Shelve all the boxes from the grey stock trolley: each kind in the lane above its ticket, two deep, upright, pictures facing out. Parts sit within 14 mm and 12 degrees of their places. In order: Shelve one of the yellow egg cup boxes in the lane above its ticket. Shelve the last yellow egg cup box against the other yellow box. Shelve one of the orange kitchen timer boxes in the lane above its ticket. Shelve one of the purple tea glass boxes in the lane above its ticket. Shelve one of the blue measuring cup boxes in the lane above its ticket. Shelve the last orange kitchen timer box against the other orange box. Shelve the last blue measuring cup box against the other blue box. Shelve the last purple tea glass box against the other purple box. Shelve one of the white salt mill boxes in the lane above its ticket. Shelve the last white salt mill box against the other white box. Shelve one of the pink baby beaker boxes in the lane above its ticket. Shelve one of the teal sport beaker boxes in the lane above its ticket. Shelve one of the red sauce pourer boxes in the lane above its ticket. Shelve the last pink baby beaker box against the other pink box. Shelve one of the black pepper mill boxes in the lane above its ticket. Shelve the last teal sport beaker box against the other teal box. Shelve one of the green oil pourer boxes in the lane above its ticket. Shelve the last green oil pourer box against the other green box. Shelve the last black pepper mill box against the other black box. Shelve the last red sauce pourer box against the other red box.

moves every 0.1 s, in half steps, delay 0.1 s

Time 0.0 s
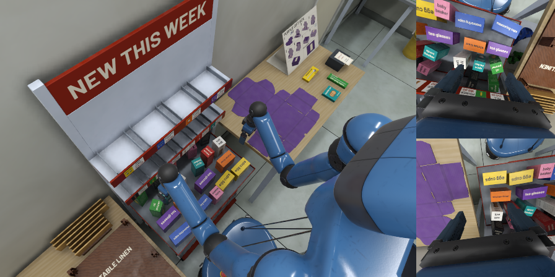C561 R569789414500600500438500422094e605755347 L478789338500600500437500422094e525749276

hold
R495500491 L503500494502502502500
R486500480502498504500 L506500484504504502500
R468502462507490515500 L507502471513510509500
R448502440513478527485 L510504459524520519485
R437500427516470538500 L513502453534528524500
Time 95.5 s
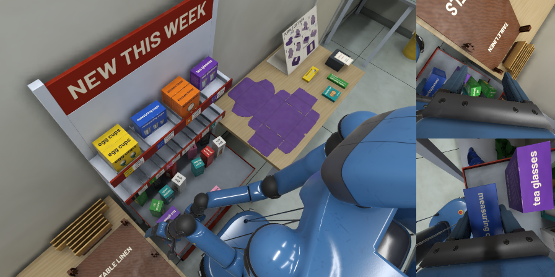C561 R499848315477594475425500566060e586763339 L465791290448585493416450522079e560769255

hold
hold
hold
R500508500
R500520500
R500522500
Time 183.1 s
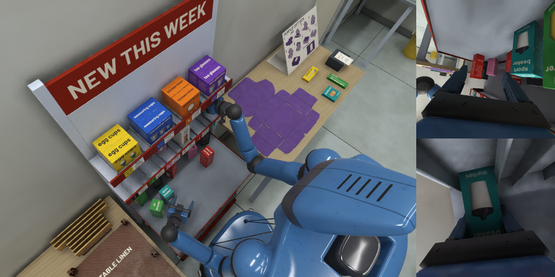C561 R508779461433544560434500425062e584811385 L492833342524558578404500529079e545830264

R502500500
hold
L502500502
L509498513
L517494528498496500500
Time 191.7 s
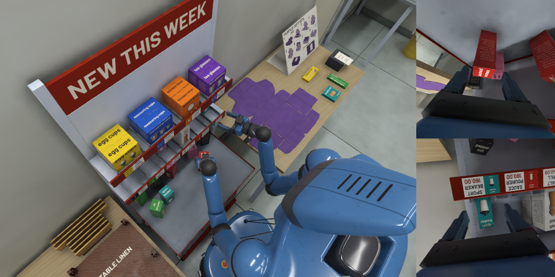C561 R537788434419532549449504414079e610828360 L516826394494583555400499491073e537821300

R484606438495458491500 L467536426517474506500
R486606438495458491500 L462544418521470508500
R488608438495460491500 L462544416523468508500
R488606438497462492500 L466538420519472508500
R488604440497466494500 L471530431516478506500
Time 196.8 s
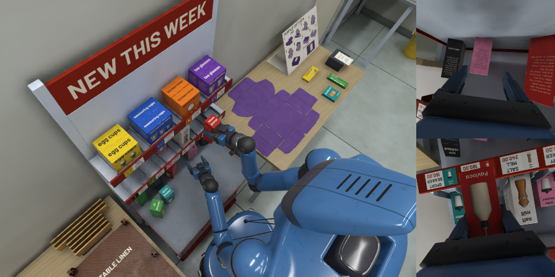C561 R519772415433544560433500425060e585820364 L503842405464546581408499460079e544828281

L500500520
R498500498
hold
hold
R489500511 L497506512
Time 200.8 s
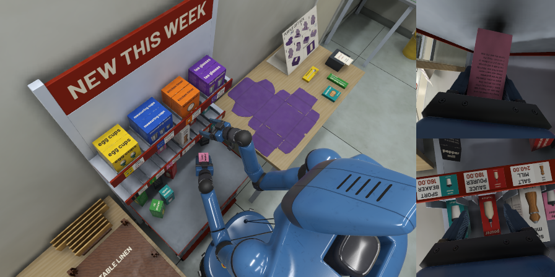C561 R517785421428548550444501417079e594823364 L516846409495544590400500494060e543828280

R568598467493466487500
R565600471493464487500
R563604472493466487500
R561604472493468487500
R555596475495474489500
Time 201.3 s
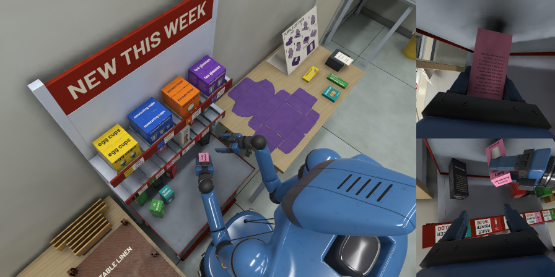C561 R536813413422559522473501404079e616830349 L516846408495544590400500494060e543828280

R546584479497480492500
R534562485
R521538492500496498500
R510518497
hold
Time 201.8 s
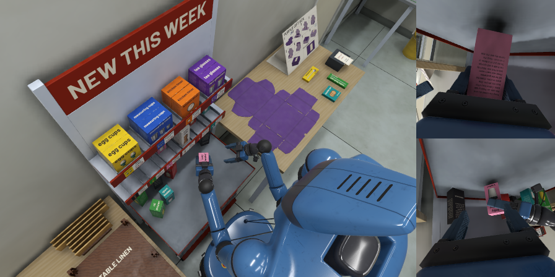C561 R547833408423564509489500401079e623830337 L516846408495544590400500494060e543828280

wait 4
R500498498
hold
hold
hold
L500510500
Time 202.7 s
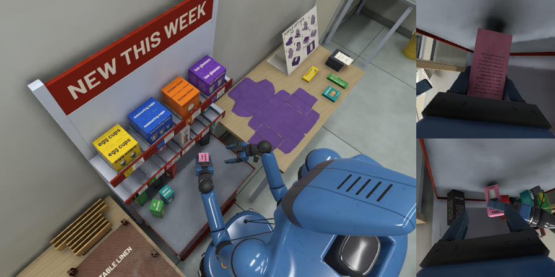C561 R548834407424564509489500401079e623830337 L516846408495544590400500494060e543828280

L500520500
L500522498
L500520498
L500514500
L500508500500500500513
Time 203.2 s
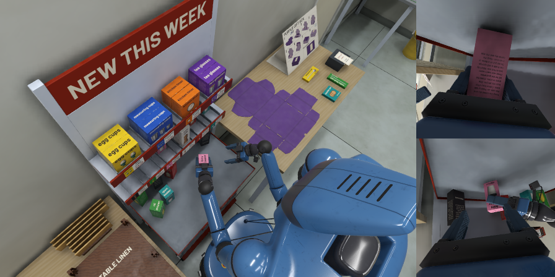C561 R548834408424564509489500401079e623830337 L516851408495544590400500494060e543828280

L500504500
L500502500
hold
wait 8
L500500498
L501494488
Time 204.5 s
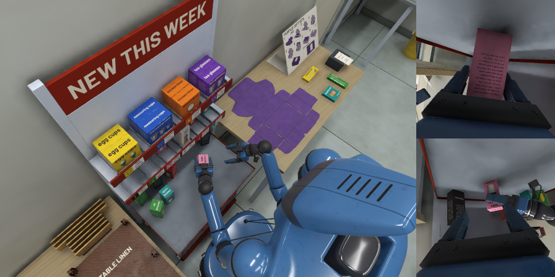C561 R548834408424564509489500401079e623830337 L516852409495544590400500494073e543828280

L502488476
L502482462
L503474448
L503466430500502502500
L501460416500506502506
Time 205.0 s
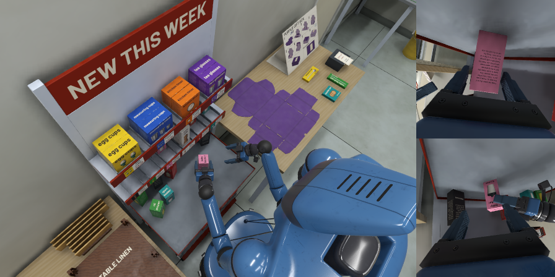C561 R548834408424564509489500401079e623830337 L516848400495544590400500494073e545829272

L492460405501518506500
R498500500 L482462400501532512500
R484508498500498504500 L476462397503542514500
R464518494501492512500 L474462397504548517500
R441528488502482524500 L475464395504548519500
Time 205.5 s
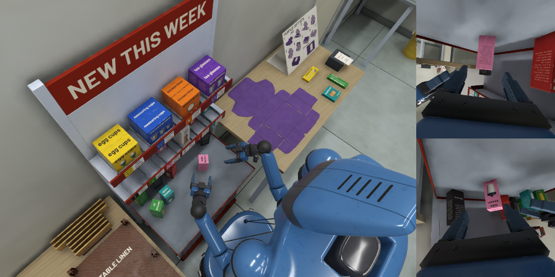C561 R546834407423563508490500401079e623830337 L513837374511544589402492516079e552830258

R429534485501476534500 L475466395502546518500
R441528490501482528500 L476468403501540514500
R462518494500490516500 L479470415501532510500
R482508496 L484480440501520506500
R496502498 L490488463500510504500
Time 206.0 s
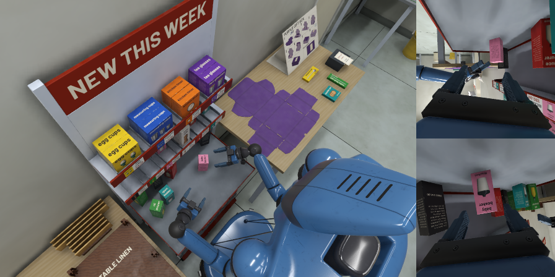C561 R531842405411544495505500400079e623830339 L507828346538545581417478551079e550830262

L494492483500504502500
R500500500 L498498496
hold
hold
R488506499
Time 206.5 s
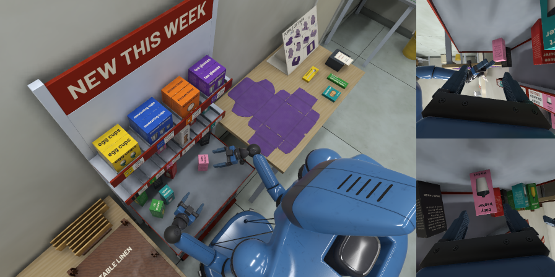C561 R531842404410544495506500400079e623830339 L506826341541546579420477555079e548830262

R474514499500498500500
R456522499
R444526498
R446526496
R456520497
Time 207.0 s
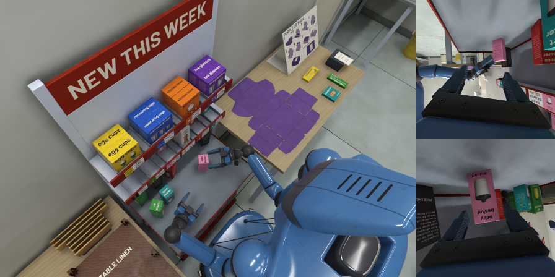C561 R521847404410544494507500400079e620830343 L506826341541546579420477555079e548830263

R468516497
R474512497
R482508498
R490504501500500500479
R494502499
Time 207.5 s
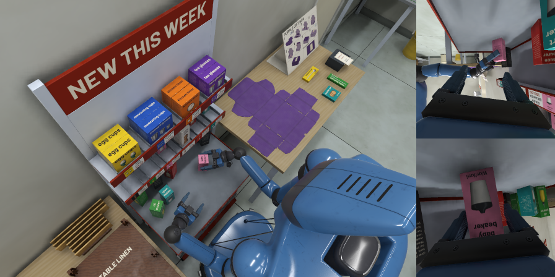C561 R512851403410544494506500400079e617830346 L506826341541546579420477555079e548830263

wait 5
R500500500500500500497
hold
hold
R500496500
R500484500
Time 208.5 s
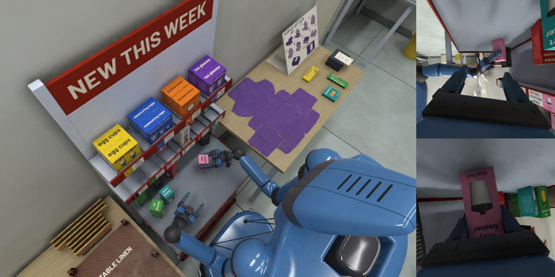C561 R511851403410544494507500400060e617830347 L506826341541546579420477555079e548830263

R500468500500502500500
R494444495500506500500
R485424486500512500500
R474410475502522500500
R465402466500528502500
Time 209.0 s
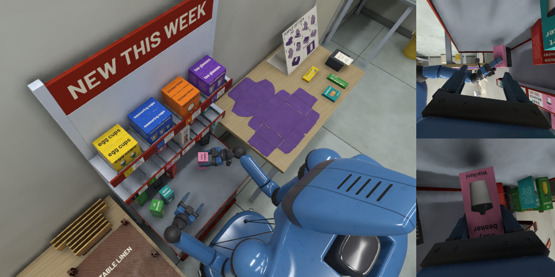C561 R510840402410544499501500400060e617830346 L506826341541546579420477555079e548830263

R460400460500532502500
R458402457500534500500
R458402459500534500500
R458404459500536502500
R458402459500536502500
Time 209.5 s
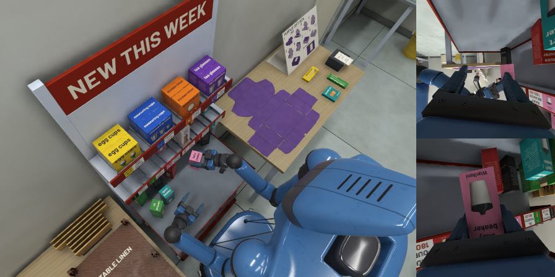C561 R499813391414544526471501404060e611829347 L506826341541546579420477555079e548830263

R462402460500536500500
R464400462500536500500
R464402462500532500500
R467408464500526500500
R473420469500520500500
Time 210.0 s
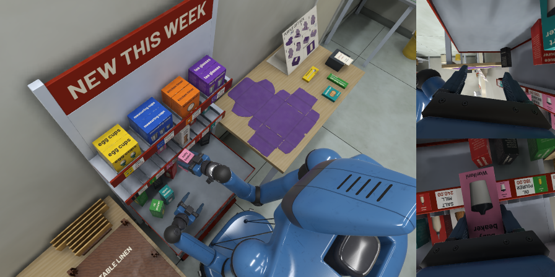C561 R488786380427544553441500419060e582821345 L506826341541546579420477555079e548830263

R480442478500510500500
R487464487
R495484493500500500500
hold
hold
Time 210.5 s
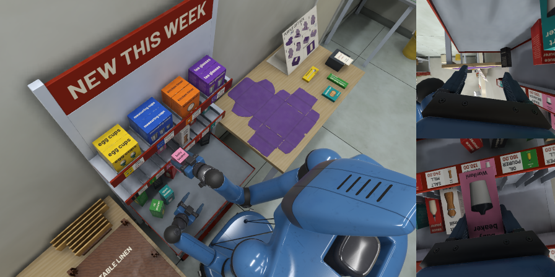C561 R483772374433544559434500425060e567813341 L506826341541546579420477555079e548830263

hold
R500498500
R493498505
R484498514
R471500527
R456502540
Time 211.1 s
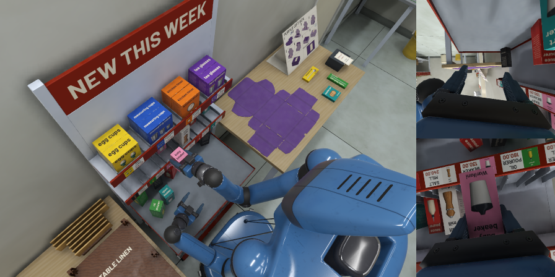C561 R482772376433544560434500425060e566812342 L506826341541546579420477555079e548830263

R449500547
R451500543
R458502536
R467506531
R476510522
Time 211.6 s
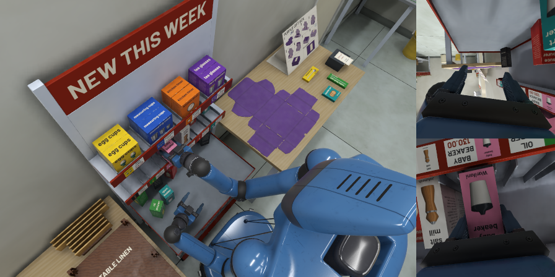C561 R469773387433544560434500425060e560807348 L506826341541546579420477555079e548830263

R487518513
R496520504
R500518500
R502514498
R502508498
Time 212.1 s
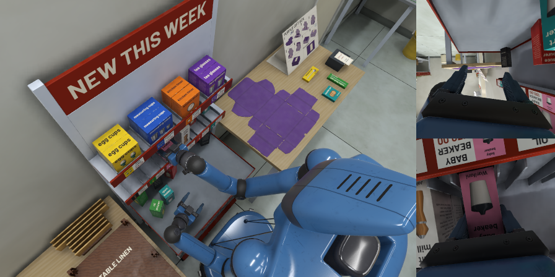C561 R465777391433544559434500425060e561808349 L506826341541546579420477555079e548830263

R500504500500500500514
R500502500
hold
hold
hold
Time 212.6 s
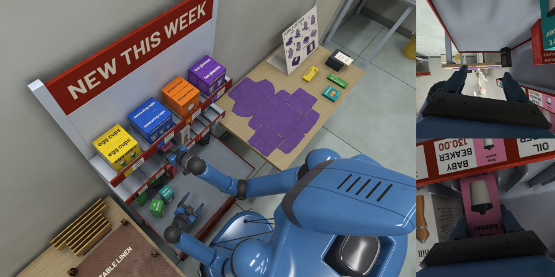C561 R465779390433544559434500425060e562808349 L506826341541546579420477555079e548830263

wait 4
R500500500
hold
hold
R507496495
R515492488
R524484478
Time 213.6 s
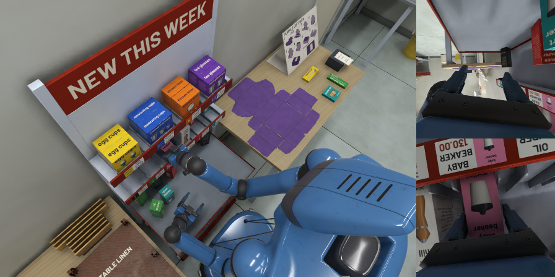C561 R466779390433544559434500425074e562809349 L506826341541546579420477555079e548830263

R535476469
R542470462
R544470458
R547484473
R549510495
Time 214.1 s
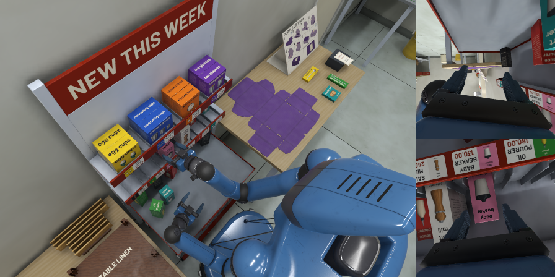C561 R475772381433544559434500425074e564810345 L506826341541546579420477555079e548830263

R552538521500504500500
R560564540500506500500
R567578551500508500505
R569582555500512500500
R565584555500514500500
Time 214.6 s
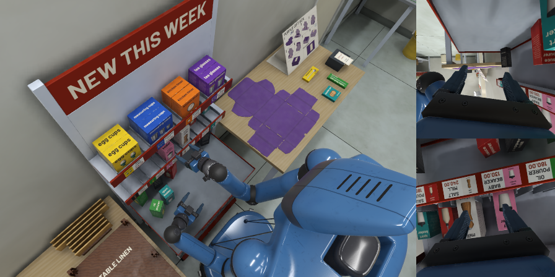C561 R491785388435544562431500427074e580820347 L506826341541546579420477555079e548830263

R561586554500516500500
R561588556500516500500
R558588558500518500500
R554588562500520500500
R549588567500522500500
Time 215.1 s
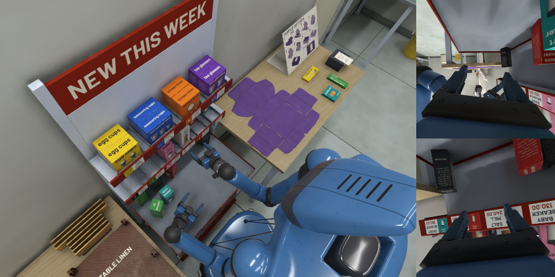C561 R509809404445544571421500439079e605828347 L506826341541546579420477555079e548830263

R545586571500522500500
R538584576500520500500
R532578576500518500500
R525570573500514500500
R518554558500508498500
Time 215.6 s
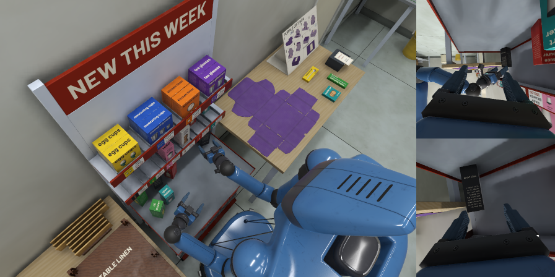C561 R520833424459544580411499455079e614830346 L506826341541546579420477555079e548830263

R510534539
R504516521502502500500
R501504508
R500500500500500500500
hold
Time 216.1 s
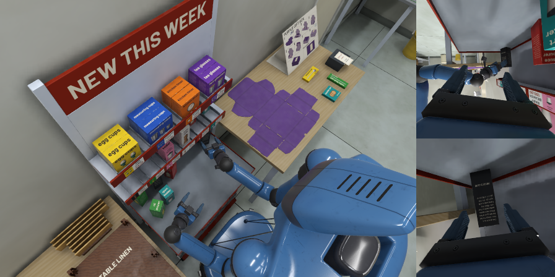C561 R523842434463543582409500459079e613830347 L506826341541546579420477555079e548830263

R500498500
R497502508
R492508519
R485516533
R477524548
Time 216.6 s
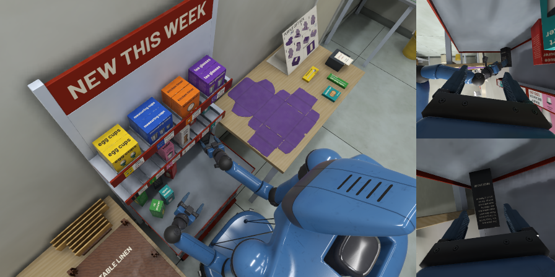C561 R522843436463543582409500459079e612829348 L506826341541546579420477555079e548830263

R476528554
R481524546
R484518535
R487514527
R490510521
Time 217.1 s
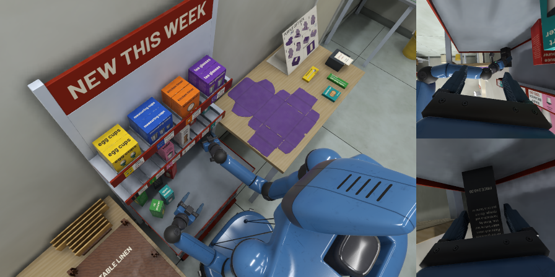C561 R516849449463543582409500459079e604828354 L506826341541546579420477555079e548830263

R495508514
R497504508500500500478
hold
hold
R500498500
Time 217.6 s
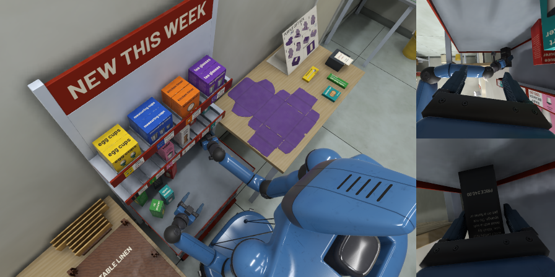C561 R515851452463544582409500459070e601827357 L506826341541546579420477555079e548830263

hold
hold
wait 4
R500492500
R500476500
R499466492500494500500
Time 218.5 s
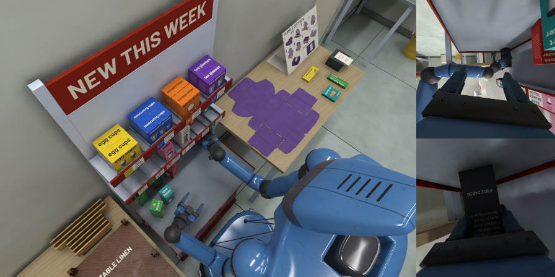C561 R515850452463544582409500459060e601827357 L506826341541546579420477555079e548830263

R496460478500482500500
R492468457500468500500
R489480434500452500500
R488492418500442500500
R489498412500440502500
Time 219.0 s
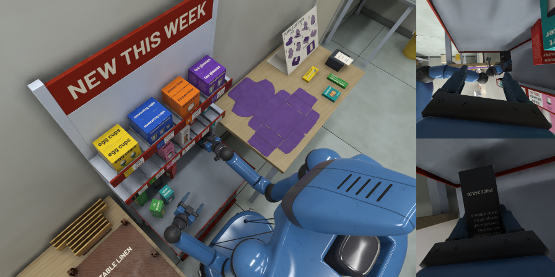C561 R513842440441545567425500434060e608829352 L506826341541546579420477555079e548830263

R487502410500440502500
R488506406500438500500
R490508404500438500500
R492508405500436500500
R494508405500434500500
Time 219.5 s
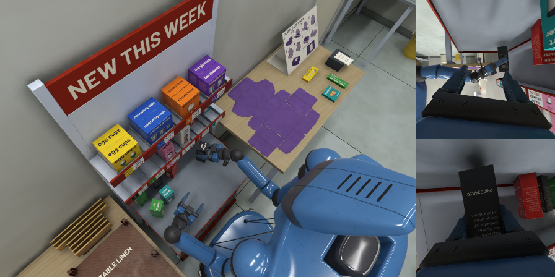C561 R510844414414544524473500404060e617830346 L506826341541546579420477555079e548830263

R496506405500434502500
R498504405500434502500
R500504405500434500500
R502504406498434498500
R504502404498436498500
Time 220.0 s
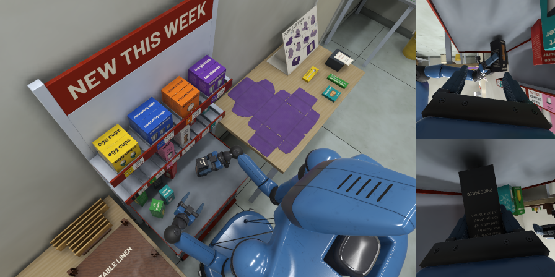C561 R509845388415543469535501406060e615830349 L506826341541546579420477555079e548830263

R506500402500438498500
R506500404500444498500
R504498420498458500500
R502498446498480500500
R501500472500494498500
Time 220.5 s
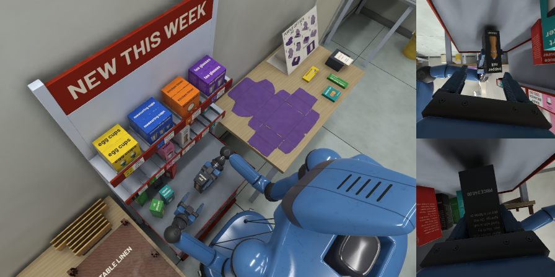C561 R510845364439543433574501433060e608828353 L506826341541546579420477555079e548830263

R501500488
hold
hold
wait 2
R500510500 L499508508500500498500
R500520500 L498518518497504494500
